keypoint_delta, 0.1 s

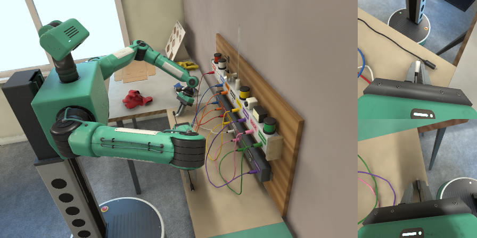R -36 867 814, 9 82 -57, -99 0 -15, 24. L -92 896 1383, -48 82 -31, -53 1 85, 13. Base. Camera 913, -6 56 83, 99 10 0

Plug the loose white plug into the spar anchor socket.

R500500500 L500497500506499488493499510 B500500500
